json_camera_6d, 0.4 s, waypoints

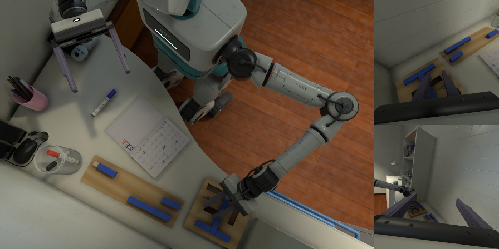R -221 -120 704, 39 92 -8, -92 37 -15, 128. L 87 304 986, -57 54 61, -59 -79 14, 36. Base. Camera 1104, 1 -19 -98
{"right": {"position": [-0.221, -0.120, 0.704], "rotation": [0.107, -0.135, -0.985, -0.916, 0.372, -0.151], "gripper": 0.128}, "left": {"position": [0.087, 0.304, 0.986], "rotation": [-0.563, 0.281, -0.777, -0.594, -0.791, 0.145], "gripper": 0.036}, "base": [0.000, 0.000, 0.000]}

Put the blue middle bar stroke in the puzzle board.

{"right": {"position": [-0.221, -0.120, 0.704], "rotation": [0.107, -0.135, -0.985, -0.916, 0.373, -0.151], "gripper": 0.128}, "left": {"position": [0.028, 0.296, 0.980], "rotation": [-0.686, -0.015, -0.728, -0.177, -0.967, 0.186], "gripper": 0.036}, "base": [0.000, 0.000, 0.000]}
